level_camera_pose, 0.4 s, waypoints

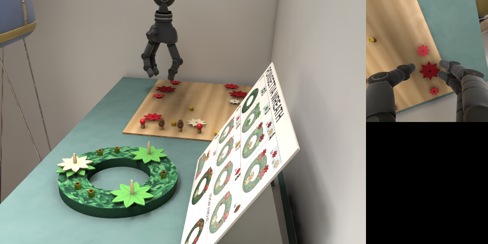R -61 389 1339, -1 100 0, -80 -1 60, 56, tips 0 -40 176, 15 39 178, -15 39 178. Base. Camera 476, 1 40 92, 100 -3 0
R485597585499600500420499560056t500500500i500500500m500500500 B500500500

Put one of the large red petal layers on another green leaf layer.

R487602593499600500420499560056t500499500m500501500
